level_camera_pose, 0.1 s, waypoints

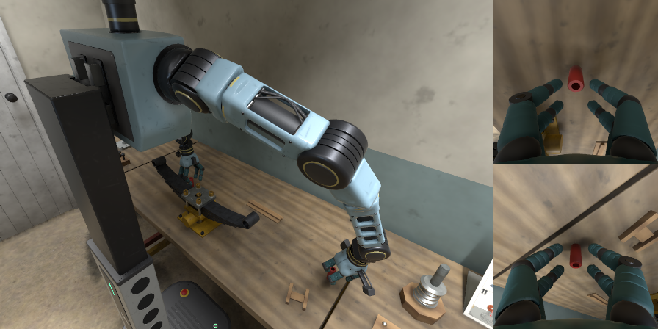R 291 675 475, -7 96 29, -97 -1 -23, 35, tips 19 -26 131, 19 26 131, -19 26 131, -19 -26 131. L -240 687 974, 11 99 -10, 66 0 75, 38, tips 19 27 131, 19 -27 131, -19 -27 131, -19 27 131. Base. Camera 740, 1 52 85, 100 -2 0
R573669369493596529403499477035t500500500i500500500m500500500r500500500 L440672494511599490566500575038t500500500i500500500m500500500r500500500 B500500500

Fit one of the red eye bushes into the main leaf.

R573669369493596528403500476035 L440672494511599490566500575031t500494500i500506500m500505501r500494500
